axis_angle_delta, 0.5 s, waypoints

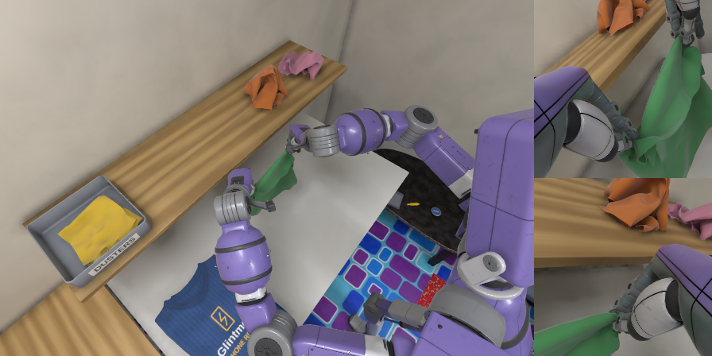R 620 -100 1120, 20 7 -98, 74 -67 10, 0, tips 14 43 124, 22 51 126, 3 50 127, -13 46 122. L 622 93 1110, 6 -25 -97, -72 66 -21, 0, tips 14 -47 123, 23 -53 127, 4 -46 123, -13 -47 122. Base. Camera 304 392 1826, 36 -42 -83, -76 -65 0

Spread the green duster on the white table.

right position: -0.1 -0.8 -0.3; gripper: 0.1; thumb: 0.7 4.1 -2.7; index: -0.5 -2.9 -1.6; middle: 0.3 -1.6 -1.0
left position: 0.0 0.9 -0.3; rotation: -0.17 0.16 0.97 0.1; thumb: 0.8 -3.7 -2.5; index: -0.6 3.1 -1.6; middle: 0.1 0.9 -0.6; ring: 0.0 0.0 0.0
